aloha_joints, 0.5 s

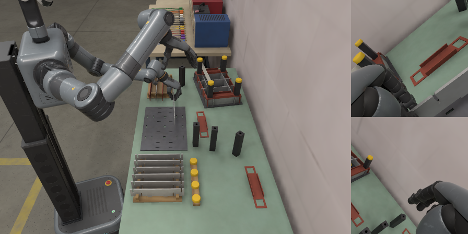R joints 66 85 -32 101 -97 86 -148, 552 -253 516, 0 0 -100, 100 0 0, 96, tips 17 -13 122, 29 106 123, 6 107 125, -18 107 121. L joints 29 19 -37 87 16 -63 27, 635 61 114, 0 0 -100, -95 31 0, 0, tips 16 -38 123, 24 -53 125, 6 -54 124, -13 -53 121. Torso joints 785. Base. Camera 239 -1153 1044, 24 73 -64, 95 -32 -1
[0.500, 0.324, -0.653, 1.511, 0.279, -1.106, 0.476, 0.00, 0.016, -0.038, 0.123, 0.024, -0.053, 0.125, 0.006, -0.054, 0.124, -0.013, -0.053, 0.121, 1.150, 1.481, -0.567, 1.759, -1.696, 1.498, -2.582, 1.00, 0.017, -0.013, 0.122, 0.029, 0.106, 0.123, 0.006, 0.107, 0.125, -0.018, 0.107, 0.121, 0.785, 0.000, 0.000, 0.000]

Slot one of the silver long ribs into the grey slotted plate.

[0.628, 0.218, -0.906, 1.375, 0.194, -1.074, 0.761, 0.00, 0.020, -0.064, 0.112, 0.023, -0.036, 0.118, 0.006, -0.049, 0.121, -0.013, -0.050, 0.119, 1.151, 1.482, -0.566, 1.762, -1.695, 1.499, -2.580, 1.00, 0.017, -0.013, 0.122, 0.029, 0.106, 0.124, 0.006, 0.107, 0.125, -0.018, 0.107, 0.121, 0.785, 0.000, 0.000, 0.000]
